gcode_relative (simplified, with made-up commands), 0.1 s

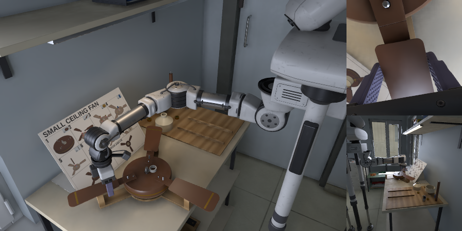R 684 416 876, 1 0 -100, -87 49 -1, 64. Base. Camera 102 836 1624, 46 -69 -55, -84 -54 -2

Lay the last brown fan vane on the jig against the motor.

G91 G1 X-0.4 Y-0.8 Z0.4 A0.0 B0.0 C0.0 S53.7
